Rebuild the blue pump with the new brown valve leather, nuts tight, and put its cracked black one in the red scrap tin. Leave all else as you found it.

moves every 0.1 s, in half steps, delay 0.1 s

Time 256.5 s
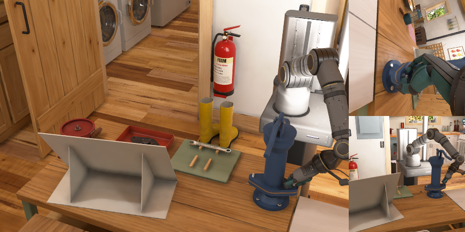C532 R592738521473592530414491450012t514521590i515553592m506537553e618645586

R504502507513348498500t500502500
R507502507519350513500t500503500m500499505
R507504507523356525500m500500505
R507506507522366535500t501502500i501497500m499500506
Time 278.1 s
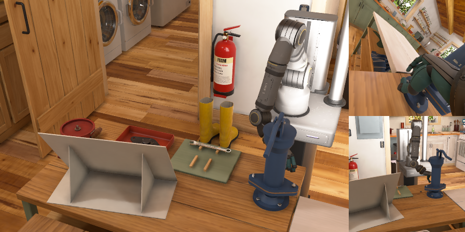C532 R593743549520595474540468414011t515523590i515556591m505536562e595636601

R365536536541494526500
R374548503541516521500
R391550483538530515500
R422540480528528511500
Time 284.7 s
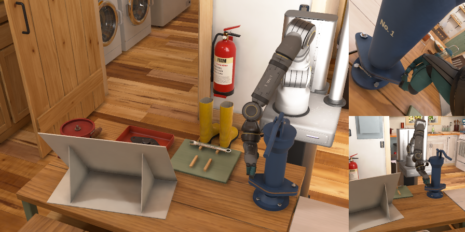C532 R562737534511599498470502405003t515528590i516549591m506537553e602635599

R497502503488552480500
R497502503484562473500
R497502503478566468500
R497502503473568465500
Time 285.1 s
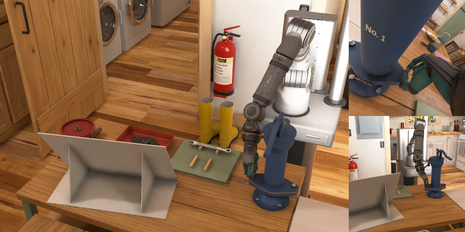C532 R562738534521597487443501418003t515528590i517549592m506537553e602635600

R497502503468568464500
R499502504466568466500
R499502504470566473500
R499502504477560480500
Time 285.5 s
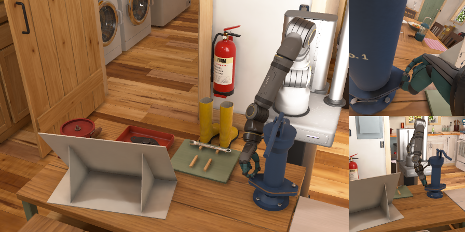C532 R562738534529589465421502439003t514528590i517549592m506537553e603635600

R499502501487542487500
R499502501493526493500t501506498i500494497
Rt501502499i500498499
R497500500499506499500t500499500i500501500
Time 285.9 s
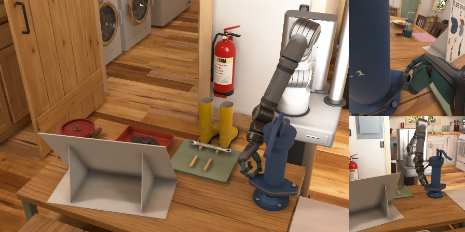C532 R562738533526584452409504458003t514528590i516548592m506537553e606635599

R497500500500504500500t500499500
R499500499501496501500t499498500i500502500
R500500500509460511500t500498500i500503500e480502503
R499498499514416522500t500495501i500506500m500500501
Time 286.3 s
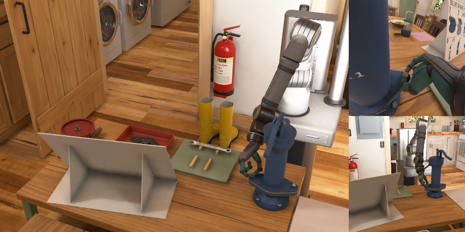C532 R562738533526585453410504456007t514525591i516551592m506537553e607635598

R497498497515380531500t500496500i499505500m500499505
R496498499510360532500t500499500m500498506e438528484
R497500500503350525500i498502500m500499506
R499500501499346516500i499501500m500500505
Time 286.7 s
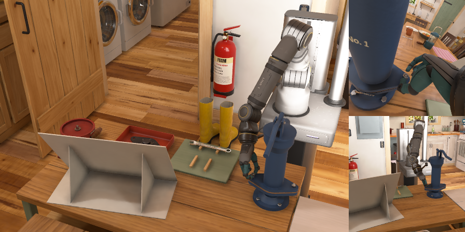C532 R562737533533592478456495411011t514522591i515556592m506536559e598638597

R499502504494346503500
R499502504493348490500i500497500
R499504504491354477500i500495500m500501501
R500504503493364468500i500495500
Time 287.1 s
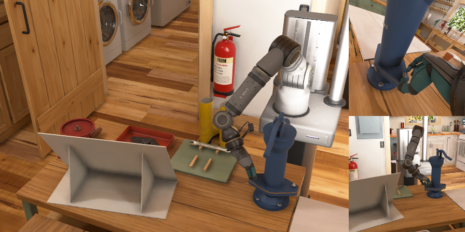C532 R562738533540591505533491406010t514523591i515554592m506536562e586652588

R500504503495388468500i501495500
R501502501498418473500t500502499i500499499
R501500501500450483500t501505498i501497498m500500499
R501500501500476492500t501508497i501494496m500500497
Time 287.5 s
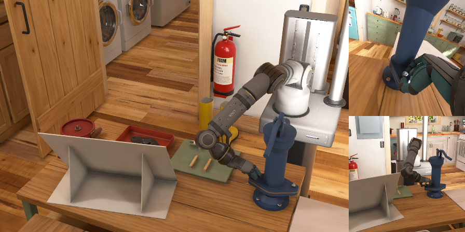C532 R562738534545586525571483432008t514524590i515551592m506537562e577669583

R501500501500494497500t501508497i501493497
R499500501500502500500m500500497
R499498501499526507500m500500497
R499498504500556517500t500506498i501493497
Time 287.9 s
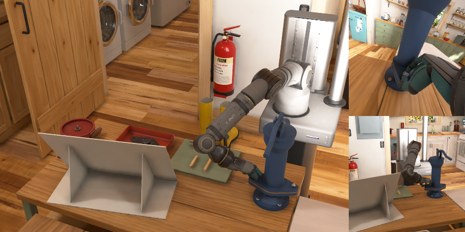C532 R563738534545585528574481436003t515528589i515550591m506537559e575675582

R499498504502586527500m500500497
R499498507505606532500i501493497
R499498507510618530500t500507497m500500498
R500498508512624520500m500500498
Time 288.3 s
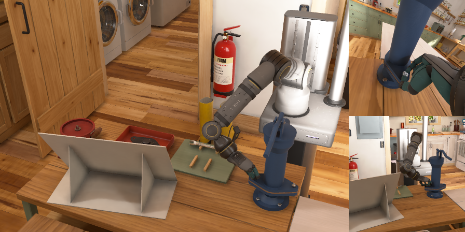C532 R562738533541591506536490407003t515527590i515548591m506537555e585654587

R500498508510628510500
R500500508507630501500
R500500508506630494500m500501498
R500500508503628483500
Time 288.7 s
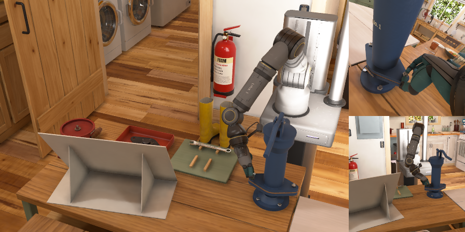C532 R562738533535593487478494403003t514527590i515548591m506537554e593642594

R500500508497626472500
R502500507490624465500e555476512
R503502506487608468500
R501500504490576479500t503509496
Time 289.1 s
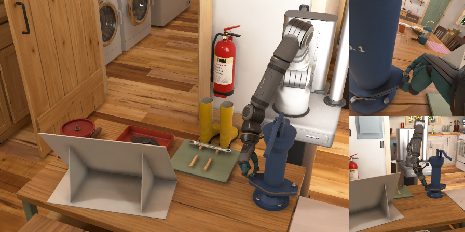C532 R562738534531588463423500436004t513527590i515548591m506538552e601636599

hold
R500500500497518497500
R499498499499508499500t501504498i501496499
Rt499500500i500499500
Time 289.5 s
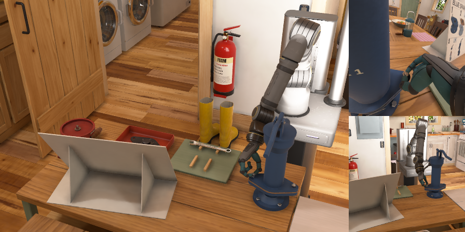C532 R562738534526584453409504458003t514528590i515549591m506538552e606635599

R499498499499504499500t500499500i500501500
R500498500499504499500t500498500i500502500
Rt500498500i500502500
Rt500497500i500503500
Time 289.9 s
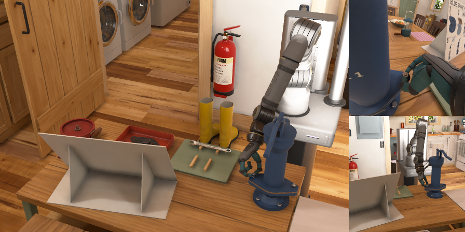C532 R562738534525584452409505460007t513525591i515551591m506538552e607635599

Rt500496500i499506500m500499503
Rt501498500i499505500m500499505
hold
Rm500500505
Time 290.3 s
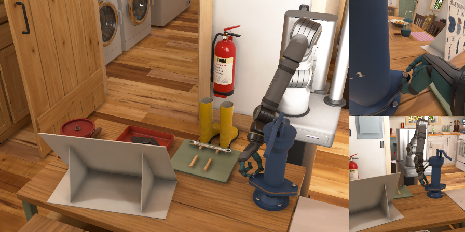C532 R562738534525584452408505460012t514523591i514556591m506537556e607635599

Rm500500505
R499500499503482506500
R499498499510440515500m500500503
R497498497514400528500
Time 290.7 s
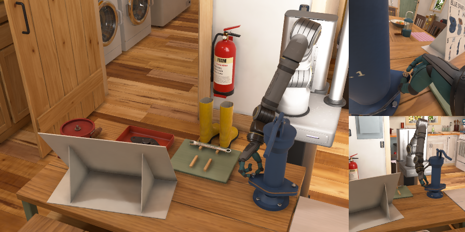C532 R562738534526584453410504457012t514523591i514556591m506537561e607635599

R496498499515370534500e435518495
R497498497509356531500
R499502501503348523500
R497502503499346510500
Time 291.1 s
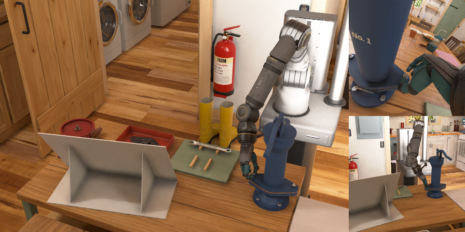C532 R562737533533592478454495411012t514522591i514556591m506537562e598637598

R497504506493344496500
R497504506491350483500i501495500
R499504504491358472500
R500504503494372466500
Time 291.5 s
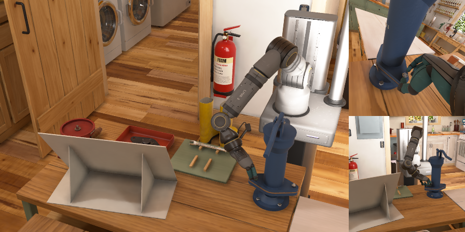C532 R562738533542591508540490409010t514522591i515553592m506537562e583654587

R500504503497400469500i500495500
R503504503500430477500t500503499i500499499
Rt500502500i500498500
Rt500505500i500499500
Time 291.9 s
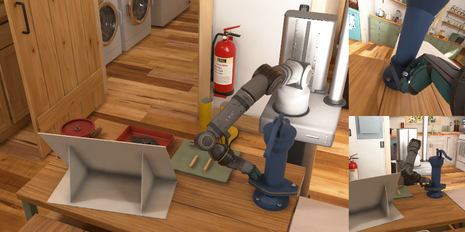C532 R563738534545585527574482435007t515524590i515551591m506537562e575674583

R501500501499498499500t500504500i500500501
R500500500499508501500t500504500
R499500501500538511500t500503500
R497500503502568521500t500500499i501496498
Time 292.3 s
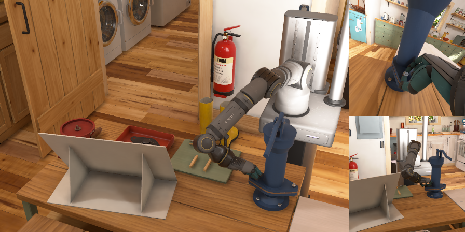C532 R563738534546585527573481435004t515527590i515551592m506537562e575674583

R497498506503596531500t500503498i501493496m500500498
R499498507506612534500t500505497i501491495m500500497
R499498510510622527500t501506497i501494497
R502498510510626515500t501508497i501494498m500500497
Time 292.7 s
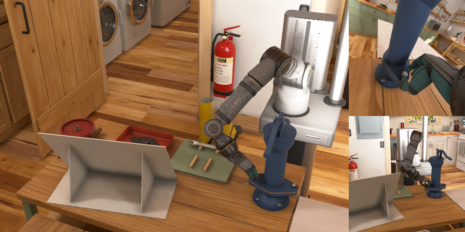C532 R562738533539592504530491405003t514527590i515548591m506537560e585651589

R502498510510628504500t502508497
R503500508507630498500m500500497
R503500508506630489500i501494497
R506500508501628479500
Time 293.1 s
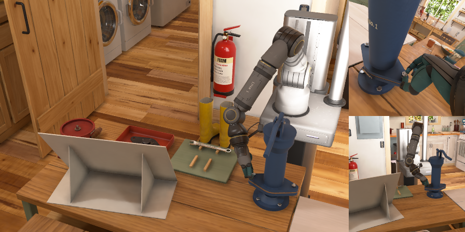C532 R561738533534593485472494404002t512528590i516547591m506537557e593641595

R506500506494626469500t504508497i501495498m500500498
R507500504487622465500e561482506
R506500503487594473500t505507497i501496498m500500498
R506500500491560483500t505506497i501497498m500500498
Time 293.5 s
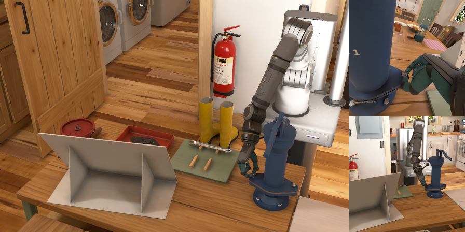C532 R561738534530587460419501442002t512528590i516547591m506537555e601635600

Rt505505497i500497498m500501498
R503498494497512497500t504503498i500497499
Rt501501500i500499500m500500501
R501494493497504500500t499499500i500500501
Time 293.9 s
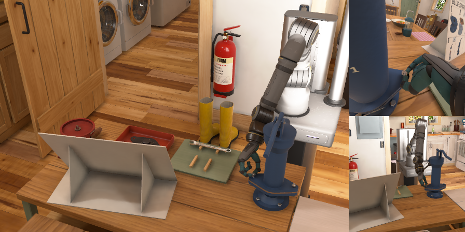C532 R562738534526584453409505458001t513529590i515548591m506538553e606635599

Rt499498500i500501500
Rt500497500i500502500
R500496494504468510500t501497500i500502499
R500498494512424520500t501494502i500505500
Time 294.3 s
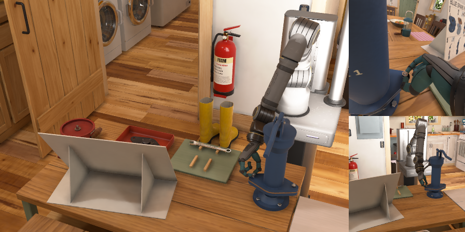C532 R562738534525584452409504459004t511527590i515550592m506537554e606635599

R497498494513386530500t501494501i499507500m500499504e436512505
R497498497512362534500t501496500m500499506
R499500499506352528500t502500500i500502500m500499506
R499502501502346518500t502501500m499500504
